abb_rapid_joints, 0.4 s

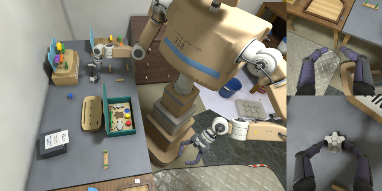R joints 22 1 52 74 4 -76 37, 402 -508 20, 33 0 -94, -3 -100 -1, 57, tips 0 -37 146, 0 36 146. L joints 10 64 -55 127 -5 -55 166, 363 312 130, 64 -6 -76, -9 -100 0, 33, tips 0 25 146, 0 -25 147. Torso joints 629. Base. Camera 703 321 926, -43 -42 -80, -76 65 7
T_ROB_R: MoveAbsJ [21.6,0.9,51.5,73.9,3.8,-75.6,36.8], vmax, fine, tool0;
T_ROB_R: g_MoveTo 56.8;
T_ROB_R: Set_thumb [0.0,-37.1,146.1];
T_ROB_R: Set_index [0.0,36.3,146.4];
T_ROB_L: MoveAbsJ [10.2,64.5,-54.6,126.7,-5.5,-55.2,166.3], vmax, fine, tool0;
T_ROB_L: g_MoveTo 32.8;
T_ROB_L: Set_thumb [0.0,24.9,145.9];
T_ROB_L: Set_index [0.0,-24.5,146.6];
Set_torso [629.2];
Set_base [0.0,0.0,0.0];

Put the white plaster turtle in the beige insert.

T_ROB_R: MoveAbsJ [21.7,1.0,51.7,73.0,3.7,-74.7,36.7], vmax, fine, tool0;
T_ROB_R: g_MoveTo 51.7;
T_ROB_R: Set_thumb [0.0,-32.1,146.1];
T_ROB_R: Set_index [0.0,31.3,146.4];
T_ROB_L: g_MoveTo 32.7;
T_ROB_L: Set_thumb [0.0,25.0,145.9];
T_ROB_L: Set_index [0.0,-24.7,146.4];
